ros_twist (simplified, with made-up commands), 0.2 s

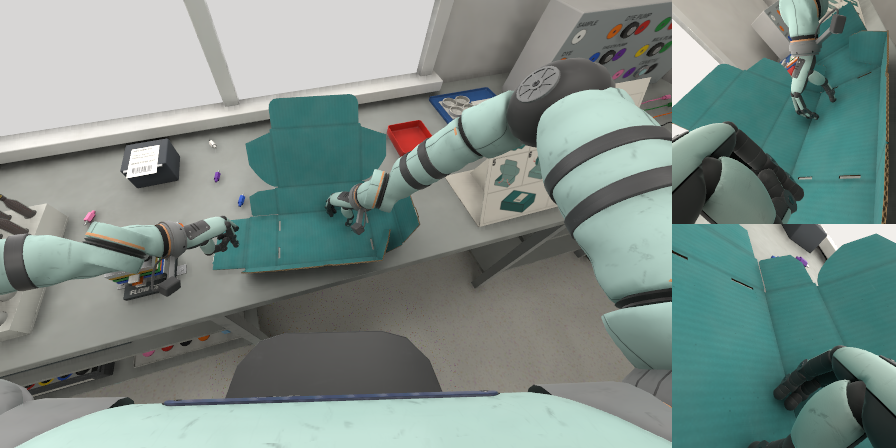R 476 -22 15, 0 0 -100, 65 76 0, 39, tips 13 13 104, 18 65 105, 3 65 105. L 351 209 109, 12 -21 -97, -74 64 -22, 0, tips 17 -37 68, 15 -40 105, 5 -37 63. Base. Head -1 55. Camera 87 0 598, 53 -2 -84, -3 -100 0

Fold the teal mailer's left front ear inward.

right_twist: {linear: {x: 0.000, y: 0.000, z: 0.000}, angular: {x: 0.00, y: 0.00, z: 0.00}}
right_gripper: {position: 0.042}
right_thumb: {thumb_x: 0.000, thumb_y: 0.000, thumb_z: 0.000}
right_index: {index_x: 0.000, index_y: 0.000, index_z: 0.000}
right_middle: {middle_x: -0.001, middle_y: 0.005, middle_z: 0.002}
left_twist: {linear: {x: 0.000, y: 0.000, z: 0.000}, angular: {x: 0.00, y: 0.00, z: 0.00}}
left_gripper: {position: 0.000}
left_thumb: {thumb_x: -0.005, thumb_y: 0.031, thumb_z: 0.110}
left_index: {index_x: -0.007, index_y: -0.102, index_z: 0.015}
left_middle: {middle_x: 0.000, middle_y: 0.000, middle_z: 0.000}
cmd_vel: {linear: {x: 0.000, y: 0.000}, angular: {z: 0.00}}
head: {pan: 0.00, tilt: 0.00}
